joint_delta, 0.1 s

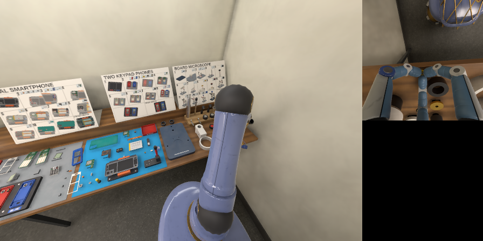R joints 24 29 -29 113 19 44 -120, 340 -313 -3, -1 0 -100, 56 83 -1, 6, tips 0 -12 132, 9 6 131, -10 6 131. Torso joints 382. Base. Camera 18 124 648, 68 -23 -69, -32 -95 0

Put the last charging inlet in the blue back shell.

R500500500500500500500494t500502499i498499499m503499499 B500500500
